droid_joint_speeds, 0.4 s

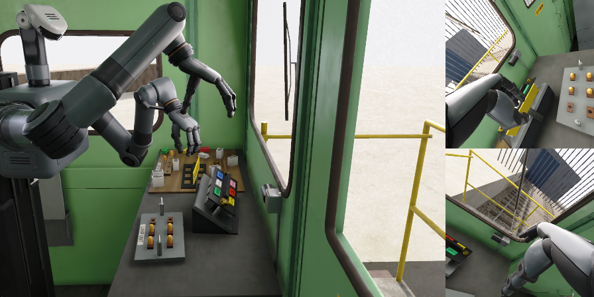R joints 80 65 -35 95 -108 100 -139, 562 -151 429, 0 0 -100, 100 0 0, 96, tips 17 -13 122, 29 106 123, 6 107 125, -18 107 121. L joints 24 23 -18 141 33 -110 20, 463 102 234, 2 -1 -100, -85 52 -2, 23, tips 17 -27 124, 25 -66 125, 6 -67 125, -13 -40 67. Torso joints 686. Base. Camera 655 -1095 639, -5 95 -31, 100 6 1

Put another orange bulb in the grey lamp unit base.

[0.00, 0.00, 0.00, 0.00, 0.00, 0.00, 0.00, 0.00, 0.000, 0.000, 0.000, 0.000, 0.000, 0.000, 0.000, 0.000, 0.000, 0.000, 0.000, 0.000, -0.41, 0.29, 0.59, 0.10, 0.22, 0.11, -0.13, 0.76, 0.000, 0.000, 0.000, 0.000, 0.000, 0.000, 0.000, 0.000, 0.000, 0.000, 0.000, 0.000, -0.001, 0.000, 0.000, 0.000]
